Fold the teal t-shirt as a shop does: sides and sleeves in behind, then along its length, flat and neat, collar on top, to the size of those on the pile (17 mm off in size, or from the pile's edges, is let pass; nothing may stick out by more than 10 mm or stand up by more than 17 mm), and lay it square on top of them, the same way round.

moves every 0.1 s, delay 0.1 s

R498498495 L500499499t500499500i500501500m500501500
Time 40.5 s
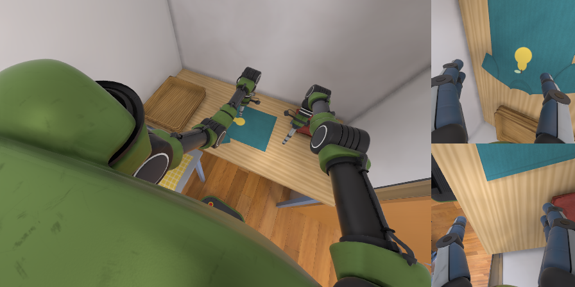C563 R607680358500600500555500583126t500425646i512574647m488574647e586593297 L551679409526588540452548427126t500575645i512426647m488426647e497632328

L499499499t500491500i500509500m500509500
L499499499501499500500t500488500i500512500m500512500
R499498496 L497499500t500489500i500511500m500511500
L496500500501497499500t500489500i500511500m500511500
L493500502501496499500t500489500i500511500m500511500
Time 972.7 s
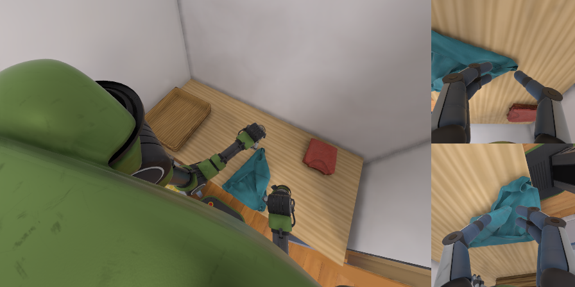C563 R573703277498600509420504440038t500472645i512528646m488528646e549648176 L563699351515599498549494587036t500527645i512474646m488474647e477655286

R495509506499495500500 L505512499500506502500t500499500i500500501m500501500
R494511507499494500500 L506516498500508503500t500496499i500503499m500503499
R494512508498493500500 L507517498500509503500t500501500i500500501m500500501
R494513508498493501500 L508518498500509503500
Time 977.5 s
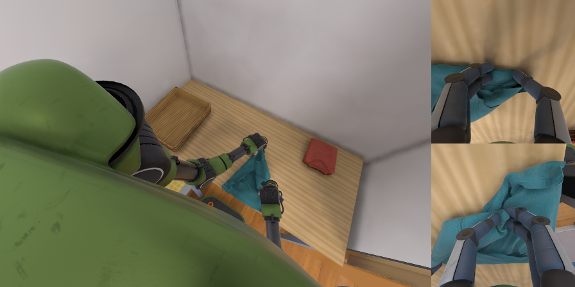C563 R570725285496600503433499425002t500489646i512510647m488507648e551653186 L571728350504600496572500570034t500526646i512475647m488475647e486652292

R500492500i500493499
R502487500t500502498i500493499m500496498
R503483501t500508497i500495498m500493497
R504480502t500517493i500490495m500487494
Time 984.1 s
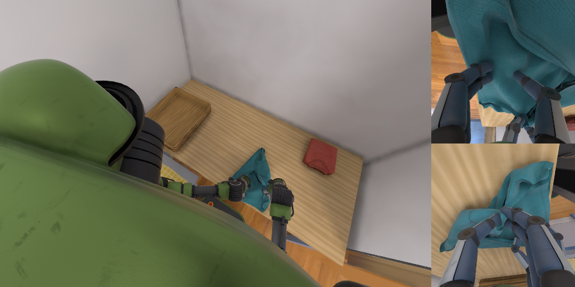C563 R573716287488599508433498426000t500491646i512504646m488505647e547652186 L546728288524597490549497587033t500526646i512476647m488475647e440654275

Li500499500
hold
hold
hold
hold
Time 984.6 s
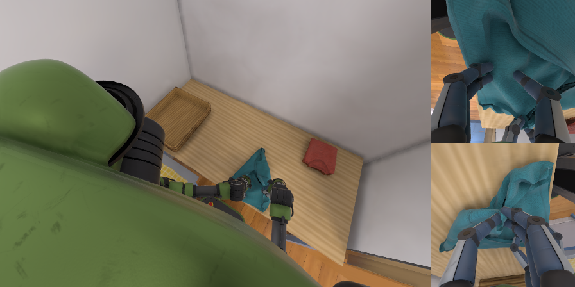C563 R573716287488599508433498426000t500491646i512504646m488505647e547652186 L546728289523597490549498587033t500526646i512476646m488475647e441655275

hold
Li500499502
hold
R501499500 Li500498502
R503498500
R505496501
R506495501
R506495501
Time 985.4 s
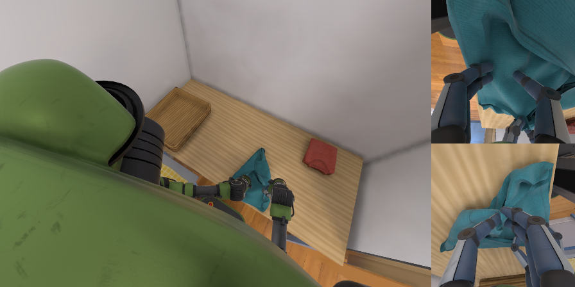C563 R574715287488599508433498426000t500491646i512504646m488505647e547652187 L546728289522597490549498587033t500526646i512475646m488475647e441655275

R506496500
R505496500500501500500
R506496500 Li500497502
R506495500
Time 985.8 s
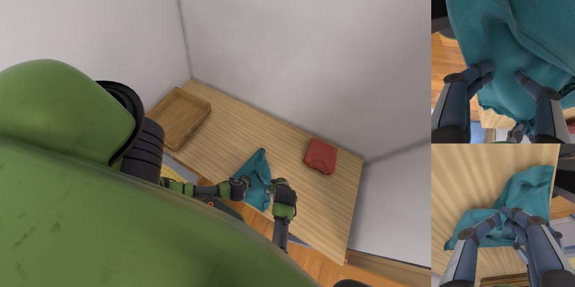C563 R576714287488599508433498426000t500491646i512504646m488505647e546653187 L546728289522597490549498587034t500526646i512475646m488475647e441655275

R506495500
R505496500
R505496501 Li500497502
R506496501500501500500
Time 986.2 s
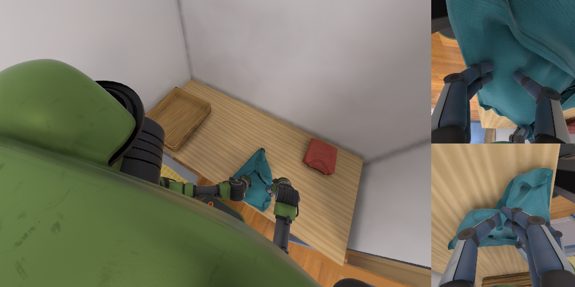C563 R578712287488599508432498426000t500491646i512504646m488505647e545653188 L546728289522597490549498587034t500526646i512475646m488475647e441655275

R506495501
R506495500
R506495500 Li500497502
R506495500
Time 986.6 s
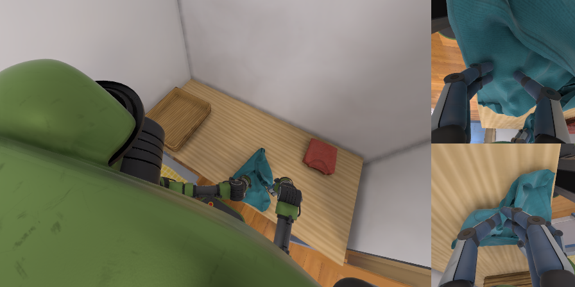C563 R580711287488599508432498427000t500491646i512504647m488505647e545653189 L546728289522597490549498587034t500526646i512475646m488475647e441655275

R505496501
R505496501500501500500
R506496500
R506496500
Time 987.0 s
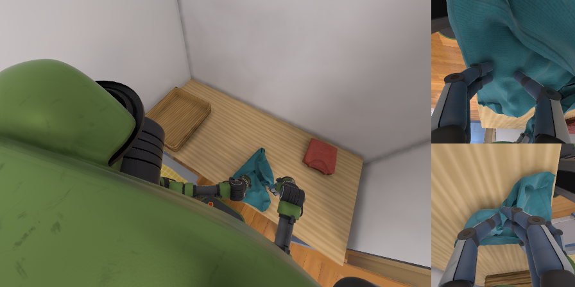C563 R582709288488599508432498427000t500491646i512504647m488505647e544653190 L546728289522597490549498587034t500526646i512475647m488475647e441655275

R504496500 Li500496502
hold
R501498500
hold
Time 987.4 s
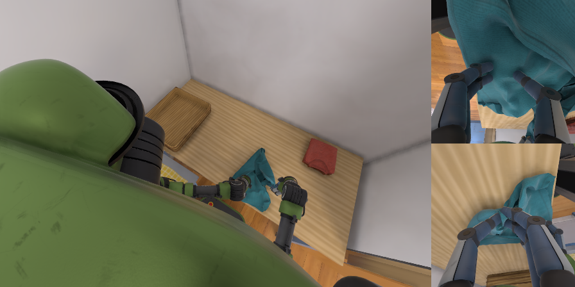C563 R584708288488599508431498428000t500491646i512504647m488505647e544653191 L546728289522597490549498587034t500526646i512475647m488475647e441655275

hold
R500500500
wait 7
R500500500500501500500
R501499501
R504497502499503499500
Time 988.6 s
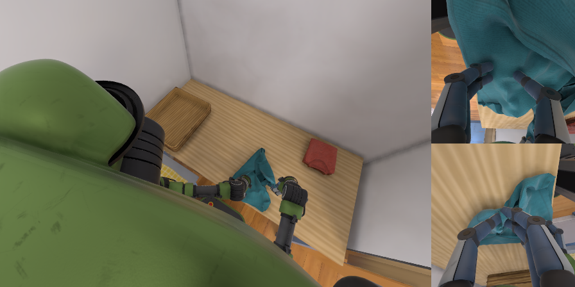C563 R584708288488599508431498428000t500491646i512504647m488505647e544654191 L546728289522597490549498587034t500526646i512475647m488475647e441655275

R507495503499504499500
R511493506499506499500 Li500495501
R513491508499508499500
R516489510499511499500
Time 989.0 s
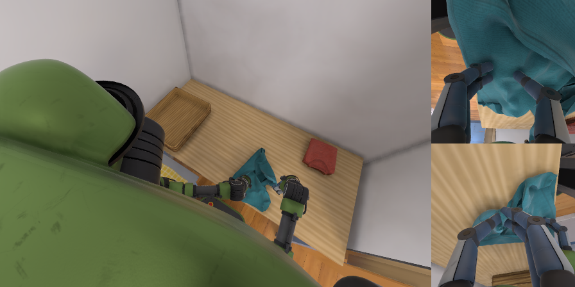C563 R587706289489599508427498432000t500491646i512504647m488505647e545654193 L546728289522597490549498587034t500526646i512475646m488475647e441655275

R518488510499512498500
R520489510499513498500 Li500496502
R520491509498512498500
R520495508498513499500
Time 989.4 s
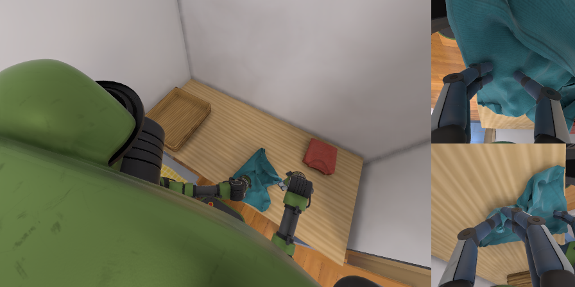C563 R593703293492599508418498443000t500491646i512504647m488505647e547655199 L546728289522597490549498587034t500526646i512475646m488475647e441655275

R521499507498514499500
R522504505499515499500
R522507503499516498500
R522510502499516498500
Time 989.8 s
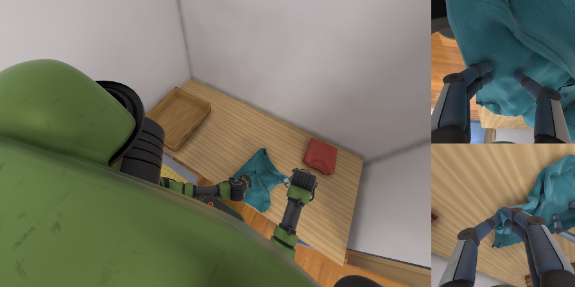C563 R601703295494600507409498458000t500491646i512504647m488505647e550657206 L546728289522597490549498587034t500526646i512475646m488475647e441655275

R522511502498516499500
R521513502498516499500
R520514502499516499500 Li500496503
R519516502499514499500
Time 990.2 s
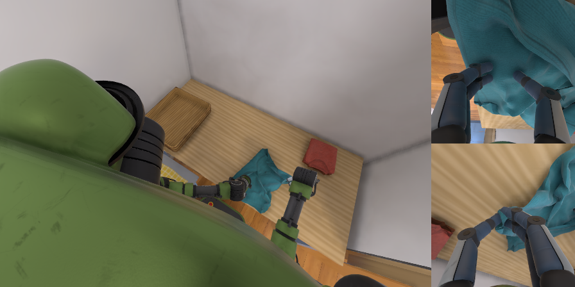C563 R608707295497600506403499476000t500491646i512504647m488505647e552657211 L546728289522597490549498587034t500526646i512475646m488475647e441655275

R518517502499513499500
R516518502498512499500
R515519502498512499500 Li500496502
R514519502498512499500
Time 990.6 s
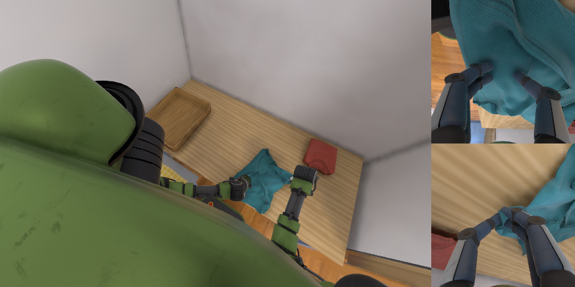C563 R615713296499600505400499492000t500491646i512504647m488505647e555657216 L546728289522597490549498587034t500526646i512475647m488475647e441655275

R513517502499511499500
R511514501499509499500 Li500496501
R508511501499506499500
R505507500499504500500
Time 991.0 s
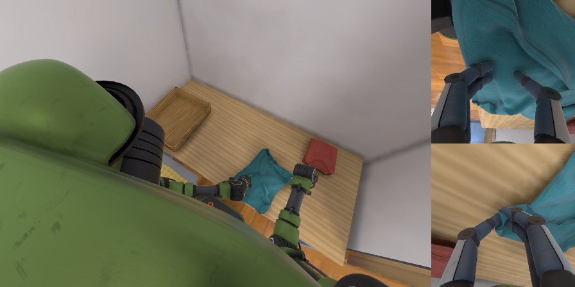C563 R619719297500600503400500504000t500491646i512504646m488505647e558657221 L546728288522597490549498587034t500526646i512475647m488475647e441655275

hold
R501501500500501500500
hold
hold
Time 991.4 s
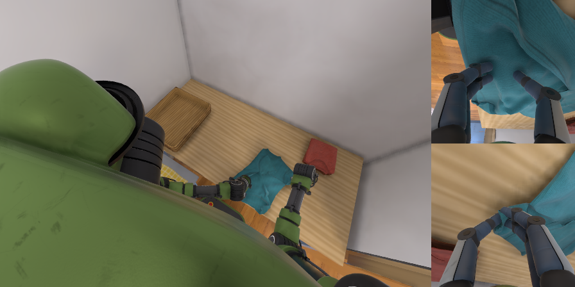C563 R620721297500600503400500507000t500491646i512504646m488505647e559657223 L546728288522597490549498587034t500526646i512475647m488475647e441655275

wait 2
L499503500i500497502
L499502500
L499499500501499500500
L499496500
L499490501502500500500
R499499499 L500485502502500501500
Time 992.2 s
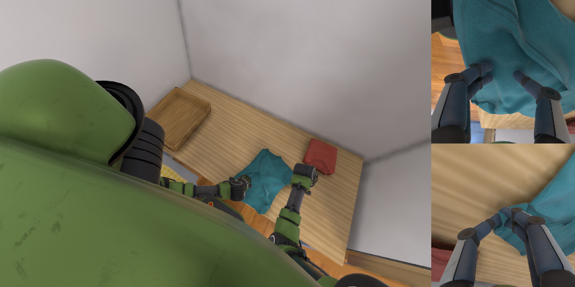C563 R620721297500600503400500507000t500491646i512504646m488505647e559657223 L546727289522597490548498588034t500526646i512474648m488475647e441655275

L501480504502500501500i500501499
L503479506502500502500i500502498
L506480512502499502500i500503499
L509483518502499502500
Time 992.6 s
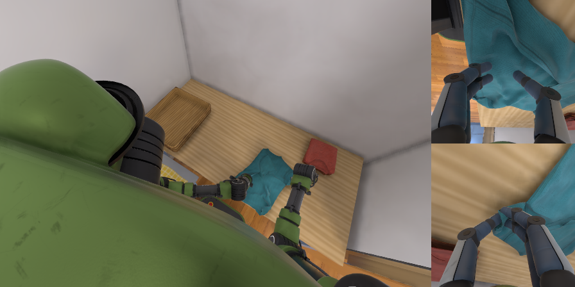C563 R620720297500600503400500507000t500491646i512504646m488505647e559657223 L546721290521597492548496587034t500526646i512473647m488475647e441655275

L512487523501498502500i500501500
L514491527501498503500
L516492529501498503500
L516493530501499503500
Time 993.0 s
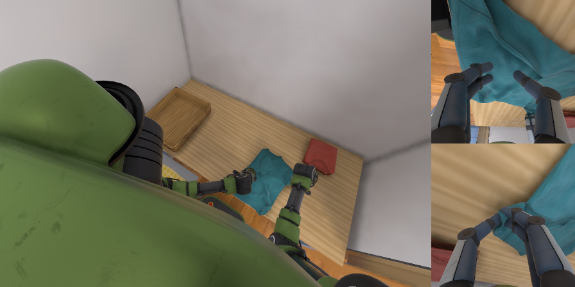C563 R620721297500600503400500507000t500491646i512504646m488505647e559657223 L550717297518598494547496588034t500526646i512475647m488475647e446656274

L516493530502499503500
L516494529502498503500
L516494529
L516494529501498502500
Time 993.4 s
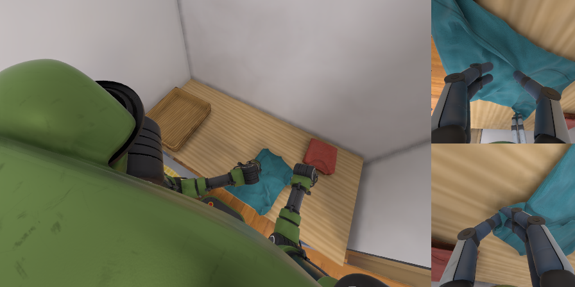C563 R620721297500600503400500507000t500491646i512504646m488505647e559657222 L556714308515599496546497589034t500526646i512475647m488475647e456657274

L516495530501498503500
L516496530
L517499530501499503500
L517502529501499502500
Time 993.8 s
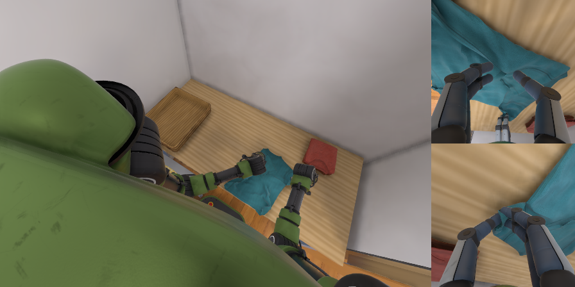C563 R620721297500600503400500507000t500491646i512504646m488505647e559657222 L562713319511599497544498590034t500526646i512475647m488475647e466657277

L517504529501499502500
L517505529
L517505529500499502500
L517506529500498502500
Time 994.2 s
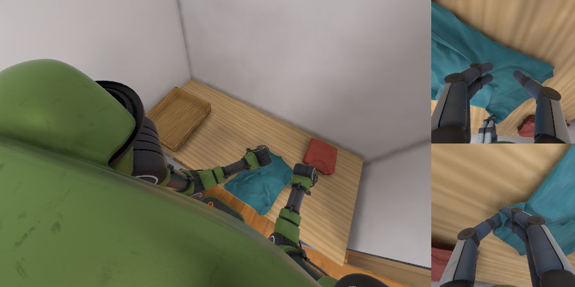C563 R620721297500600503400500507000t500491646i512504646m488505647e558657222 L568714329509600498543498590034t500526646i512475647m488475647e476656281

L517506529
L517507528501499502500
L516508526501499502500
L514511523
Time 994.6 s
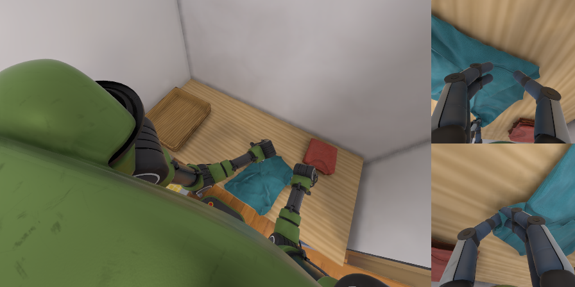C563 R620721297500600503400500507000t500491646i512504646m488505647e558657222 L574717339506600497541500591034t500526646i512475647m488475647e486653287

L510515517500499501500
L507518512
L503518507
L501518503
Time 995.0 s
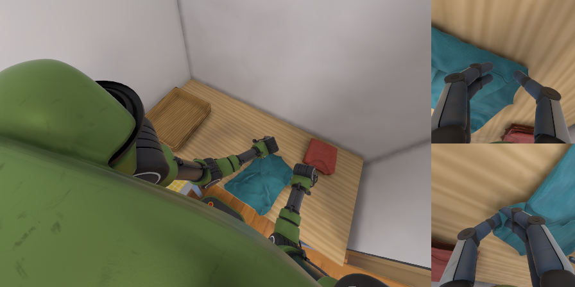C563 R620721297500600503400500507000t500491646i512504646m488505647e558657222 L579722346504600497540501591034t500526646i512475647m488475647e493650292

L500514501
L499511500
L499507500
L499504500
